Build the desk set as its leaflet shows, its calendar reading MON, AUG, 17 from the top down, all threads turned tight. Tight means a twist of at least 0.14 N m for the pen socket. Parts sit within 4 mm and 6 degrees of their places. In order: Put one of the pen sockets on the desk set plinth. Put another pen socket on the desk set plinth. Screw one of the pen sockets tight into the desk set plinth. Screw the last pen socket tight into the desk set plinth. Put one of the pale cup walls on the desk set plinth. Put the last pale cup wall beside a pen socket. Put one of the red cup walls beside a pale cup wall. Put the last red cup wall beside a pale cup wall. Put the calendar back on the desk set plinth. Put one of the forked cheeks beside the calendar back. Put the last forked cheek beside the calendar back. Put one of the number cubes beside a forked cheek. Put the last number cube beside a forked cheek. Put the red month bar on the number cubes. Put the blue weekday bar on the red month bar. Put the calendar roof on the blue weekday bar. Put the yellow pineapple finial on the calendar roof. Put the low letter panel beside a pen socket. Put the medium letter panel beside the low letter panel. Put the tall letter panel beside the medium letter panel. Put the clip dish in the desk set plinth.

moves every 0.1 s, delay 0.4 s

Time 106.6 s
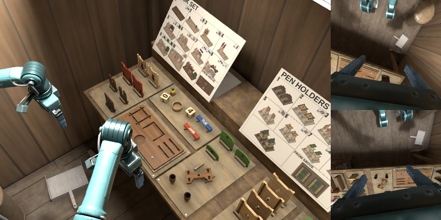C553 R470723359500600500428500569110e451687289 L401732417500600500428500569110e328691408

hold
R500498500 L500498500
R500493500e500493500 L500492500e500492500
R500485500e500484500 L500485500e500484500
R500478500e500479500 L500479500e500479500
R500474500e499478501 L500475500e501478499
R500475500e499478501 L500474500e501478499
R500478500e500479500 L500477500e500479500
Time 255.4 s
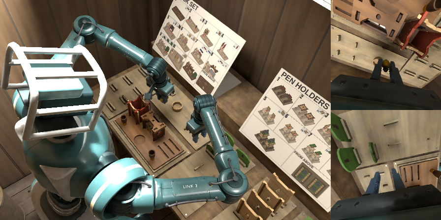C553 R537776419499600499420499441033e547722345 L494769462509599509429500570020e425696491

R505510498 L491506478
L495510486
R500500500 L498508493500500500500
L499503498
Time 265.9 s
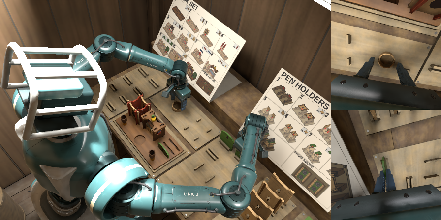C553 R575784408500600500420500440005e547724338 L513789476500600500441500581062e441713484

R448490509
R445493510e500498500
R443496510e500499506
R443497510e500501511
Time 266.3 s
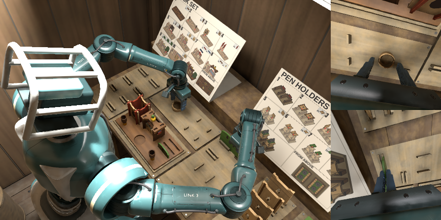C553 R568777409500600501420500440005e547722337 L513789476500600500441500581062e441713484

R443499510e500501514
R443500510500501501500 L500500500
R444501510
R445503509
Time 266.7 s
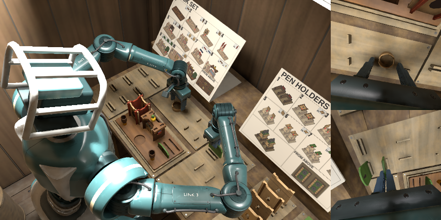C553 R545774413500600501420501441005e547721337 L513789476500600500441500581062e441713484

R451504508
R458505507
R468507506
R478509504
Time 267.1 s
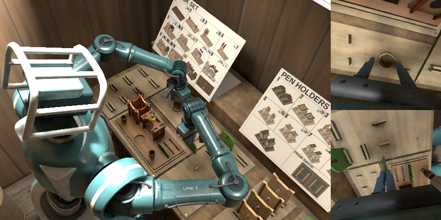C553 R517775418500600501419500441005e546723348 L513789476500600500441500581062e441713484

R489506502
hold
hold
hold
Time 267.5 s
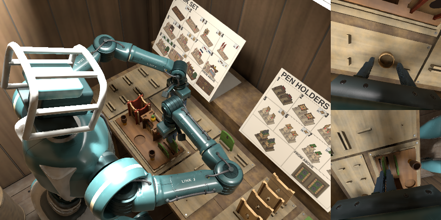C553 R504777420500600501419500441005e545725356 L513789476500600500441500581062e441714484

R500503500
R500506499500499500500
R500508499
R500508500
R500508500
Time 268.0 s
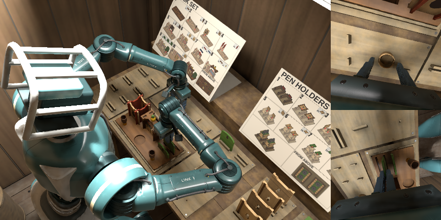C553 R502778421499600501419500441005e544726358 L513789476500600500441500581062e441714484

R500508500
R500505500
hold
hold
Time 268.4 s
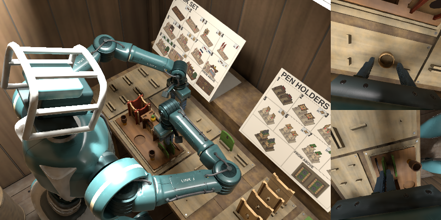C553 R502782420499600501420500441005e544728357 L513789476500600500441500581062e441714484

R500502500499500500515
hold
hold
hold
R500498500
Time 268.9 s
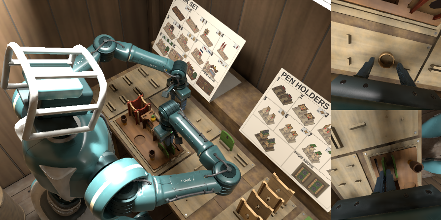C553 R502782420499600501420500441005e544728357 L513789476500600500441500581062e441714484

R502488500
R507477501
R524477503
R541482504
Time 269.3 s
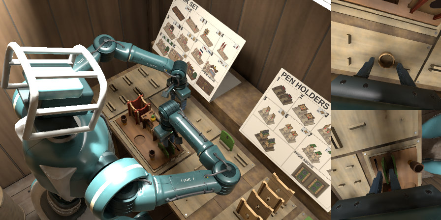C553 R502783420499600500420499441020e544729358 L513789476500600500441500581062e441714484

R552488505e506487482
R554492505
R554495505
R555496505
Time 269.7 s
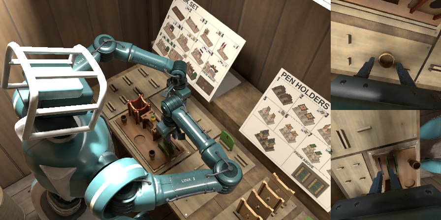C553 R509775421500600500420500441020e545724354 L513789476500600500441500581062e441714484

R555498505
R554499505
R548501505
R540504505
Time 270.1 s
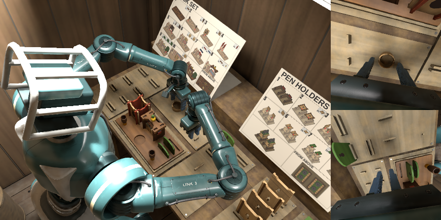C553 R532772423499600500420499441020e547720350 L513789476500600500441500581062e441714484

R530507504
R521509502
R511507501
hold
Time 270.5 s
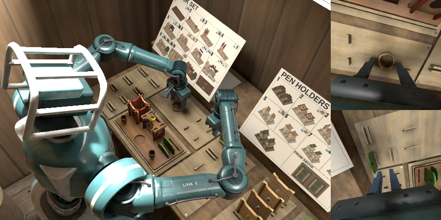C553 R554772425499600500420499441020e546720351 L513789476500600500441500581062e441714484

hold
hold
R500507501
R499514501501500500500e500503500
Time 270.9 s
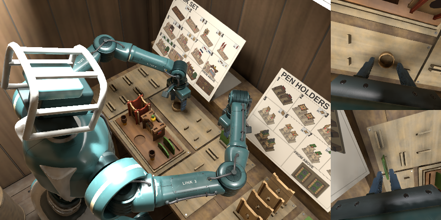C553 R562775426499600500420499441020e546721353 L513789476500600500441500581062e441714484

R499517501
R500514500
R500509500
hold
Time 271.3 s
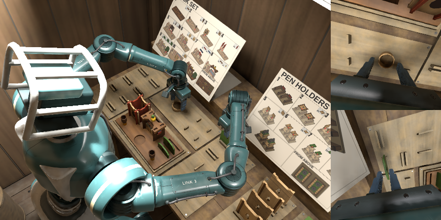C553 R562777426500600500420500441020e546722353 L513789476500600500441500581062e441714484

hold
R500500500
R500500500500500500480
hold
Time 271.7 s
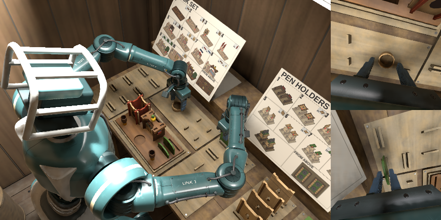C553 R562781426499600500420500441020e546723353 L513789476500600500441500581062e441714484

hold
hold
R500498500
R499490500
R496482500
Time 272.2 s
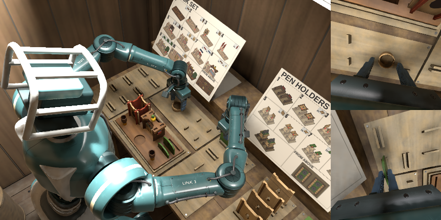C553 R562782426499600500420500441006e546723353 L513789476500600500441500581062e441714484

R482480499
R466483498
R455488498
R450493499
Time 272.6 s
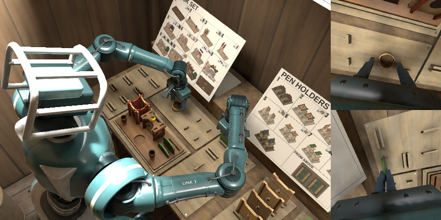C553 R561779426500600501420500441005e546722353 L513789476500600500441500581062e441714484

R448496499e500498501
R448498498
R448500498
R449502498
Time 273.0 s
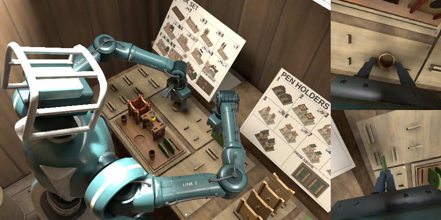C553 R546772426500600501420501441005e546721350 L513789476500600500441500581062e441714484

R456503499
R463505499
R472508499
R481510500
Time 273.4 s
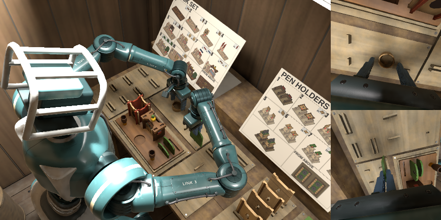C553 R524772425500600501420500441005e546721354 L513789476500600500441500581062e441714484

R490506500
R497502500
hold
hold
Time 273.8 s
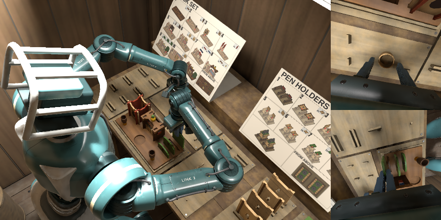C553 R510773425500600501420500441005e545723357 L513789476500600500441500581062e441714484

R500503500500501500500 L499508500
R500506499 L498515500
R501507499 L498513500
R501507500
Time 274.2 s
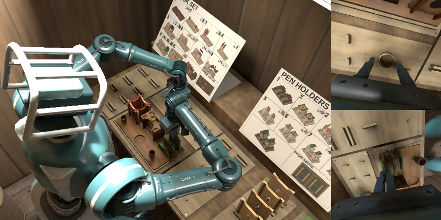C553 R508775425499600501420500441005e544724359 L513789476500600500441500581062e441714484

R500507500
R500508500
R500505500
hold
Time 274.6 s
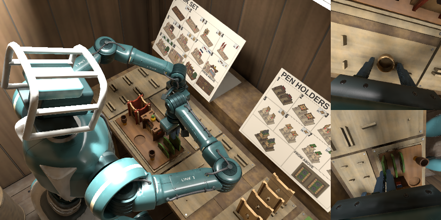C553 R508777424499600501419500441005e544725358 L512793476500600500441500581062e441716484

hold
R501501500500500500515 L500500500500500500460
L500500500500500500460
L501500500500500500460
hold
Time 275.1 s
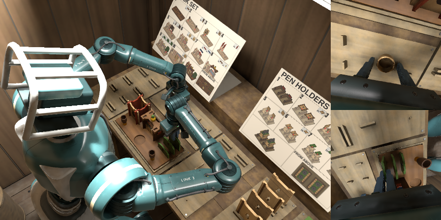C553 R508780424499600501419500441005e544727358 L512793476500600500441500581062e441716484

L500500500
hold
L500500500500500500460
L500500500500500500460
L500500500500500500490
L500500500500500500490
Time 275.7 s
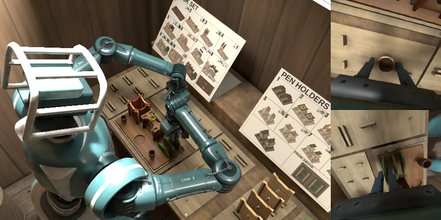C553 R508780424499600501419500441018e544727358 L512793476500600500441500581056e441716484

R500498500 L500498500500500500490
R500487500 L499487499
R500475497 L498473498
R503470482e506483485 L493461493500499500500
R507472465e509482468 L487456486500498500500
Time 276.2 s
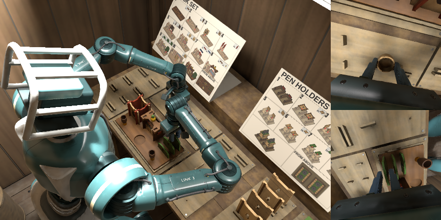C553 R508780424499600501419500441020e544727358 L512793476500600500441500581047e441716484

R509476453 L482456479500497500500
R510480450499500500500 L477459474500497501500e484472506
R510484452 L473464470499497501500e484473505
R509487456 L471469468499496501500
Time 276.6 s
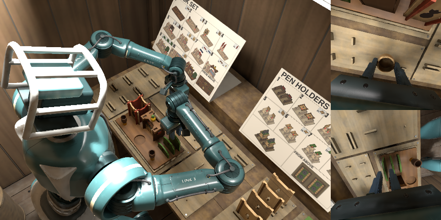C553 R509770419499600501419500441020e545722355 L510781474500600500440500580047e439710485

R506492464 L469474466500496501500
R504495474499500500500 L467477464500496501500
R503498486 L466482463499496501500
L465487462499496501500e491484499
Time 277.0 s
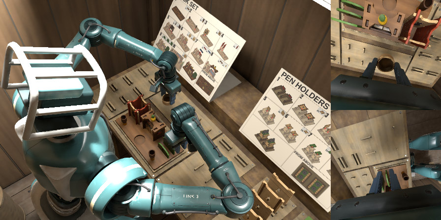C553 R513761399500600501419500441020e548717335 L500764462500600500437500577047e432698488

L465495461499497500500e495486497
L466505462500497500500
L474522470499497501500
R500500500 L483538480499497501500
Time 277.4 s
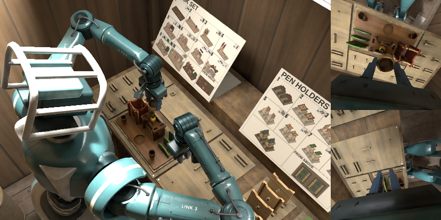C553 R515759390500600500419500441020e546715322 L484754445500600500432500573047e425689489

L492548491
L498550497500499500500e514524500
L500545499e513522498
L500537499e509519500
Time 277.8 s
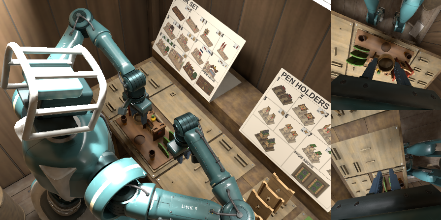C553 R515760390500600500419500441020e546716322 L473762432500600500428499570047e427690488

L500527500e505516501
L500520500e504512500
L500512500e503506499
hold
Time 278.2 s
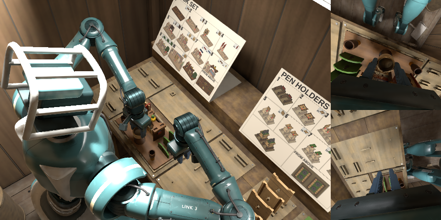C553 R515760390500600500419500441020e546716322 L472780431499600501428499569047e432697488

hold
hold
L500503501
L500506501
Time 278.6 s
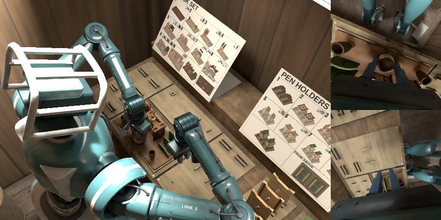C553 R515760390500600500419500441020e546716322 L472787431500600500428499569047e434703488

L500508500
L500507500500501500500
L500505500499507499500
L500502500499512499500
L500501500500515500500
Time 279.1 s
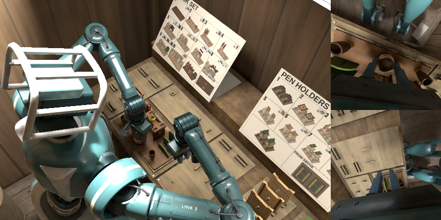C553 R515760390500600500419500441020e546716322 L472789431500600501428499569047e434704488

L500502500501516500500
L500503500500515500500
L500503500500514500500
L500502500500509500500
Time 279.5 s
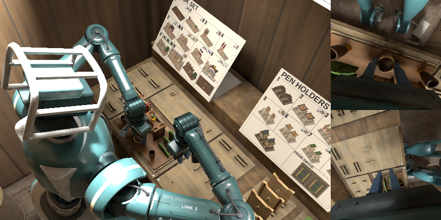C553 R515760390500600500419500441020e546716322 L472791431501600500435501576047e434705488

hold
hold
L500501500500500500511
hold
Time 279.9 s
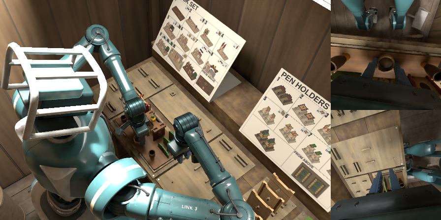C553 R515759390500600500419500441020e546716322 L472792431500600500455500589047e435705488

hold
hold
L499498500
L499487501
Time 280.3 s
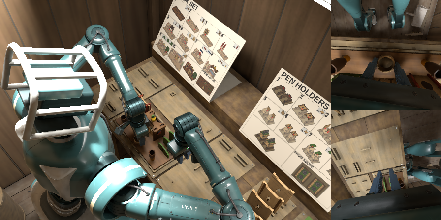C553 R515760390500600500419500441020e546716322 L472792431500600500456500590053e435705488

L499473503
L496460508
L491453515e472470508
L486452522e462470510
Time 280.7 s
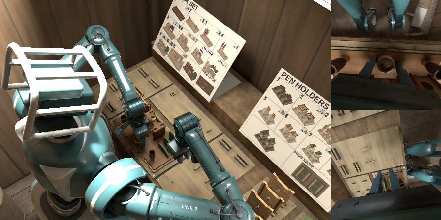C553 R515760390500600500419500441020e546716322 L472791431500600500456500590058e434704488

L484455528
L481460532
L480464534
L481471533
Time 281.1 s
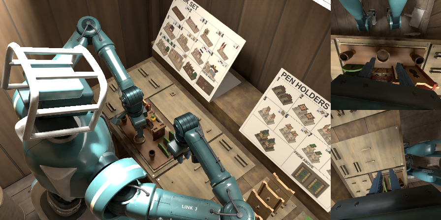C553 R515759390500600500419500441020e546716322 L469773436501600500456500590058e422692492

L482479530
L486489524
L490497518
L494501510
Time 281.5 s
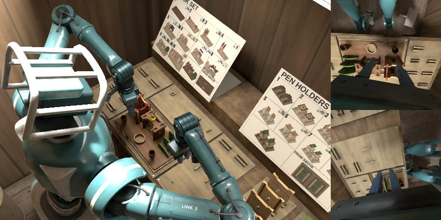C553 R515760390500600500419500441020e546716322 L462758448501600500456501590058e405688495

hold
hold
hold
hold
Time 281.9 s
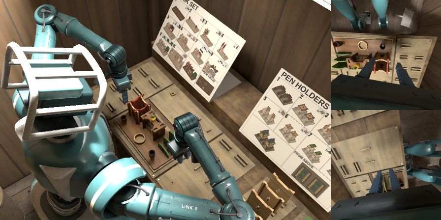C553 R515760390500600500419500441020e546716322 L456752459501600500456501590058e391690497

hold
hold
hold
hold
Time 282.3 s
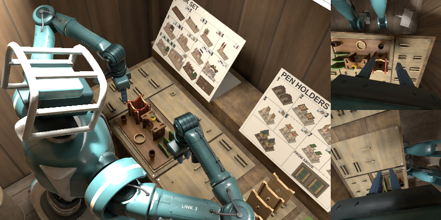C553 R515760390500600500419500441020e546716322 L455753459500600500456500590058e391690497

hold
hold
hold
hold
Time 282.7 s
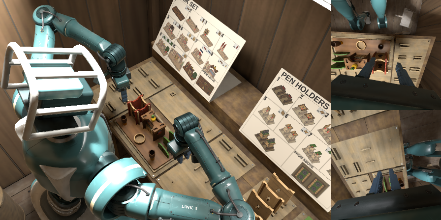C553 R515760390500600500419500441020e546716322 L455753459500600500456500590058e391690497

hold
hold
